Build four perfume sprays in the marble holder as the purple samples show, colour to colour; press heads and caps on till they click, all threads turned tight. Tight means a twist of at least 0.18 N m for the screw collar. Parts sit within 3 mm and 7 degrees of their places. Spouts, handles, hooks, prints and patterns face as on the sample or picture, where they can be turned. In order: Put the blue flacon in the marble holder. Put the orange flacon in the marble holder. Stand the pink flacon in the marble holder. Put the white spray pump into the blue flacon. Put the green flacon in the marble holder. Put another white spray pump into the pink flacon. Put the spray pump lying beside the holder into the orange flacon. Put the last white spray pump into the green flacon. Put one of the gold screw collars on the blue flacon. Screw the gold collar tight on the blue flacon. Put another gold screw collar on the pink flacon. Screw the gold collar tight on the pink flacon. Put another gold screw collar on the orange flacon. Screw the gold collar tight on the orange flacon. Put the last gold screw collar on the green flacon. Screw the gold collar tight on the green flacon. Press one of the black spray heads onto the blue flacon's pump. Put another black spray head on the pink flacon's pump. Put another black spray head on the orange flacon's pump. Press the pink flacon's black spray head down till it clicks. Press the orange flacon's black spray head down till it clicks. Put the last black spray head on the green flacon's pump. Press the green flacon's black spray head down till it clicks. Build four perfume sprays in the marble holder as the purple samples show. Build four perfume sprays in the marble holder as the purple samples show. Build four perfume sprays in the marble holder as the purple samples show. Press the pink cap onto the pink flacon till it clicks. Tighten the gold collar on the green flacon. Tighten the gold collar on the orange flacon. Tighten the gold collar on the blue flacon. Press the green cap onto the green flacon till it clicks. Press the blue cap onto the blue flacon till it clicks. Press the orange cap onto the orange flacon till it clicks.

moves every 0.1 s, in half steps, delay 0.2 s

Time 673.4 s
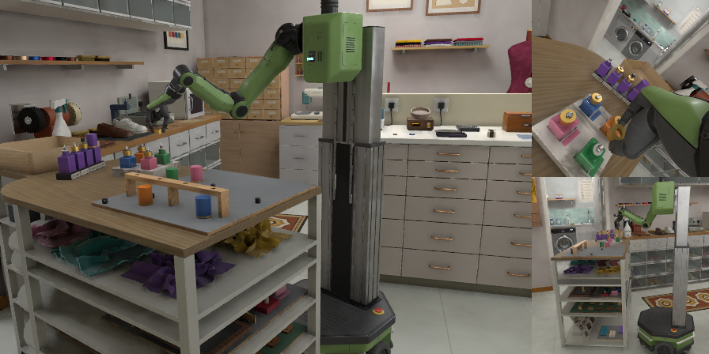C514 R397554672497600504400497507014t516527625i515566626m507545563r490543556e468537719

hold
R504508505498504499500
R507516507496510499500
R510526510494512498500
R509530509494512498500
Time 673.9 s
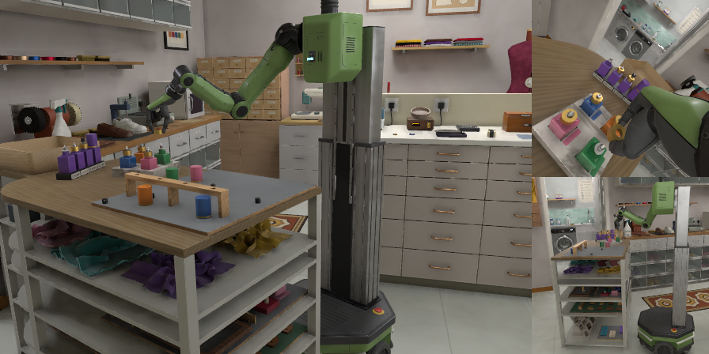C514 R398555672498600503400497508014t516527625i515566626m507545563r490543556e468537719

R507530507
R502524504
R502514501
hold
R501500498500500500500t499513496i502486496
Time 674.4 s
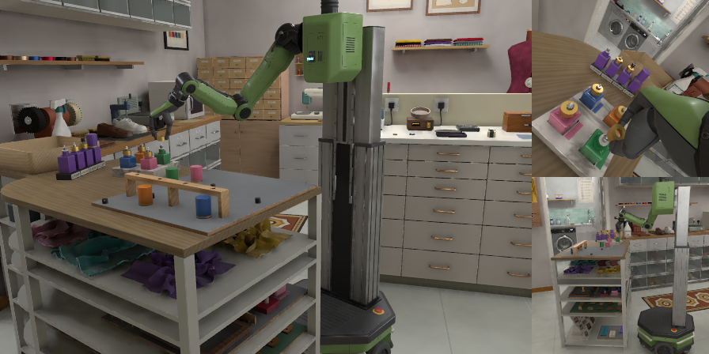C514 R399561674499600500401499515014t516527625i515566626m507545563r490543556e471539722

hold
hold
R501506496498500499500
R501512491
R500516493498498499500
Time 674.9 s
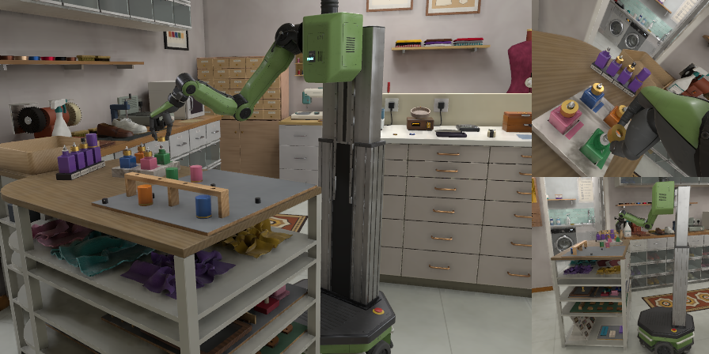C514 R399562674499600500401499515014t514527624i515566626m507545563r490543556e471539722

R500518497
R500518500500498500500
R500514500
R501508498500498500500
hold
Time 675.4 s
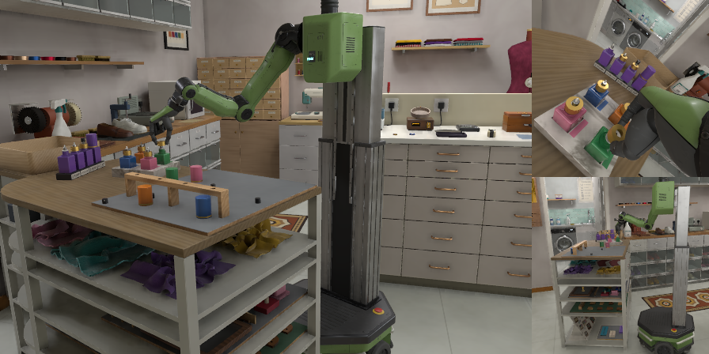C514 R399566673500600499401500513014t514527624i515566626m507545563r490543556e472540722

hold
R500500500t502513497
hold
hold
hold
hold
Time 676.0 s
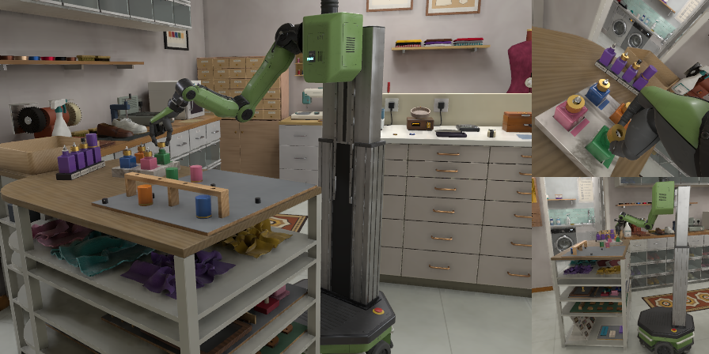C514 R399567673500600499401500513014t515527624i515566626m507545563r490543556e473540722

R502502501
R502504501
R500508500
R500510500500498500500
R500510500
R500508500500498500500
